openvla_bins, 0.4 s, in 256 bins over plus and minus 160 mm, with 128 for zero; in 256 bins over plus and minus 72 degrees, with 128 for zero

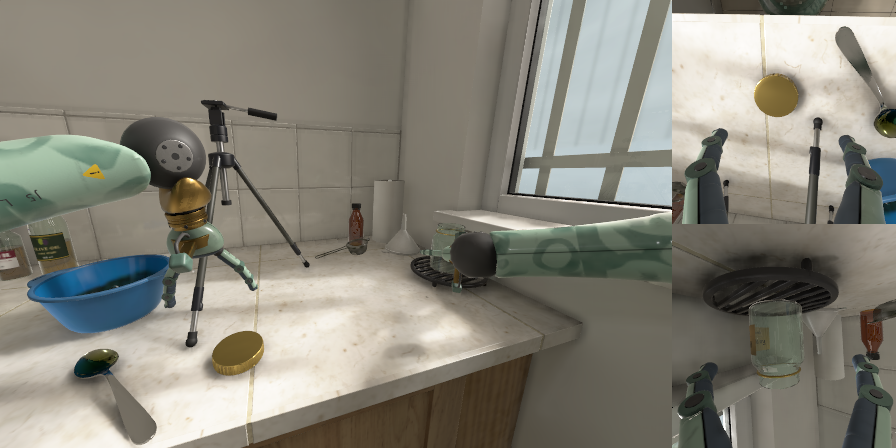R 249 67 486, 28 13 95, -96 -7 29, 83, tips 0 -56 92, 0 57 93. L -160 89 291, 4 91 40, -96 15 -24, 83, tips 0 49 96, 0 -49 97. Camera 1161, 0 -97 -23

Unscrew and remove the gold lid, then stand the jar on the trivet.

117 125 113 128 128 128 255 128 128 128 128 128 128 123 116 120 135 131 127 255 128 128 128 128 128 128
